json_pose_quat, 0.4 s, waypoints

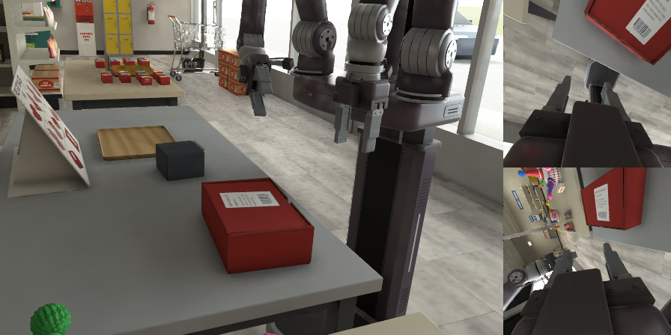R 376 -22 254, 38 78 -49, -16 -47 -87, 60. L 355 250 223, 1 0 -100, 1 -100 0, 60. Base. Camera 1035 812 472, -57 -75 -34, -80 59 4
{"right": {"position": [0.376, -0.022, 0.254], "rotation": [0.487, -0.847, 0.170, -0.128], "gripper": 0.060}, "left": {"position": [0.355, 0.250, 0.223], "rotation": [0.000, 1.000, 0.004, 0.004], "gripper": 0.060}, "base": [0.000, 0.000, 0.000]}

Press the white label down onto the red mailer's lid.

{"done": true}
